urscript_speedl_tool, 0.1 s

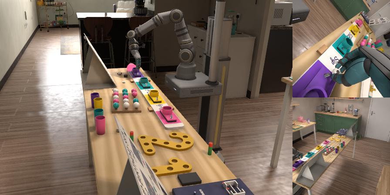R -48 515 1854, -1 100 0, 25 0 -97, 12, tips 13 27 104, 18 51 105, 4 51 105. Base. Camera 589, 1 36 93, 100 -2 0

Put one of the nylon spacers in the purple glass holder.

speedl(in_tool([0.000, 0.000, 0.000, 0.00, 0.00, 0.00]), a=5)
rq_move(255)
set_thumb([0.000, 0.000, 0.000])
set_index([0.000, 0.000, 0.000])
set_middle([0.000, 0.000, 0.000])
set_base([0.000, 0.000, 0.00])
